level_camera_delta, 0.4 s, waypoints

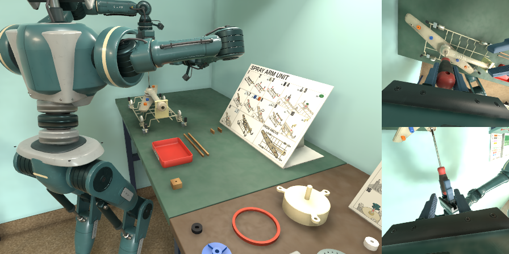R -125 178 1158, -84 5 54, -54 1 -84, 42. L -210 184 1216, -1 100 0, 47 1 -88, 31. Base. Camera 466, 0 42 91, 100 0 0

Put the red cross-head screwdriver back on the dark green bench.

R500500500500500500500 L500485499500540500469 B500500500
